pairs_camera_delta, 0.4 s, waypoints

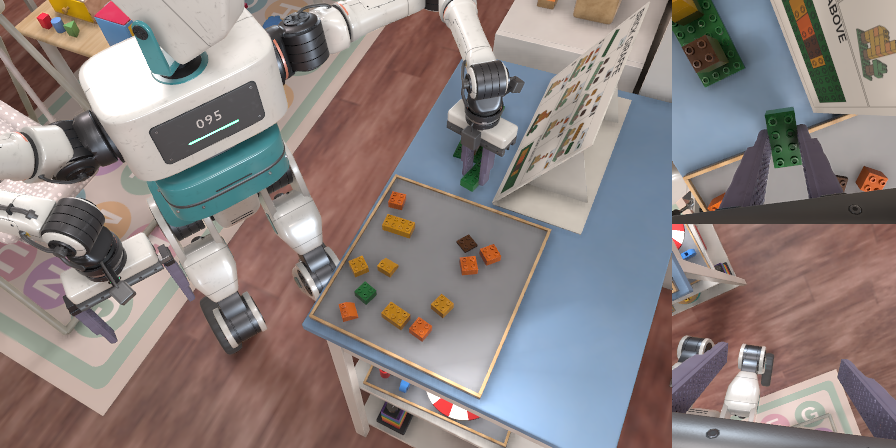R -308 147 961, 11 55 82, -86 47 -20, 128. L 296 -107 1232, 12 56 82, 73 51 -46, 30. Camera 1829, -11 -55 -82

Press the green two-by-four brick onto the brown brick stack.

R: position x=+0 y=+0 z=+0 rotation rx=-0.1 ry=+0.0 rz=+0.0 | L: position x=+9 y=-90 z=+53 rotation rx=-0.7 ry=-7.7 rz=-10.6 grip=-30
